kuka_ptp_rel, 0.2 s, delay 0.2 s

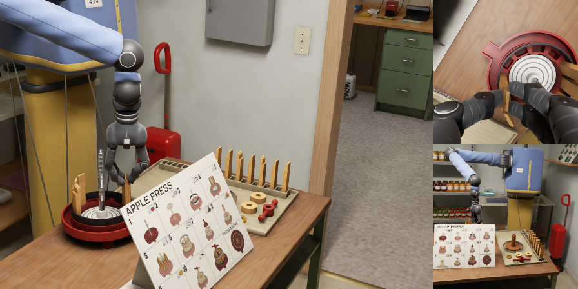R joints 103 54 -123 105 -67 6 -85, 700 -400 183, -6 4 -100, -72 -69 2, 3, tips 0 -13 176, 15 12 178, -15 12 177. Torso joints 846. Camera 1908 -1496 948, -58 72 -37, 77 64 5

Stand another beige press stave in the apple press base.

PTP_REL {A1 -0.49, A2 -0.01, A3 -0.20, A4 1.67, A5 0.61, A6 -3.30, A7 1.56}
GRIP(0.0)
